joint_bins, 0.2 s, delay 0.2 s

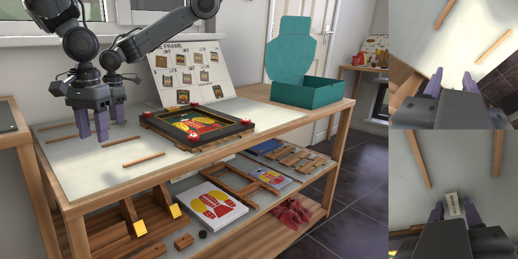R joints 33 -12 -27 31 -12 -66 -19, 520 -4 27, 0 0 -100, 86 -50 0, 45. L joints 47 50 -86 96 -61 -29 36, 369 271 92, 0 0 -100, -100 3 0, 46. Torso joints 625. Base. Camera -69 712 326, 35 -87 -36, -93 -37 -1

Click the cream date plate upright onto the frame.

127 128 128 130 128 127 128 122 128 128 128 128 128 128 128 124 128 128 128 128
